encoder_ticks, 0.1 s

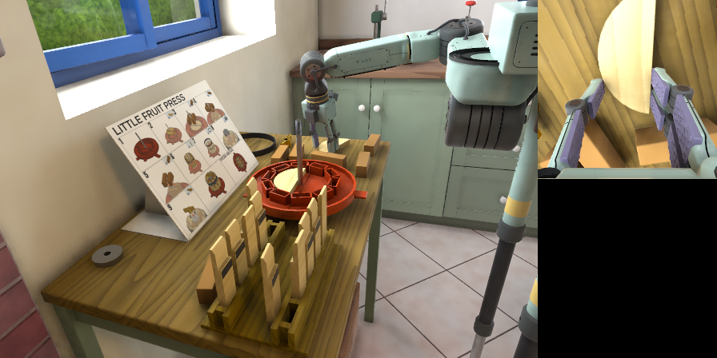R joints 91 102 -95 108 -90 89 128, 587 -340 810, -8 -19 -98, -93 38 0, 52. Torso joints 607. Base. Camera 329 721 1259, 35 -82 -46, -93 -36 -7
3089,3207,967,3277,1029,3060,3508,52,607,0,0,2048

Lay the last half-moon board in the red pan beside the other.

3094,3218,981,3283,1042,3068,3476,43,607,0,0,2048
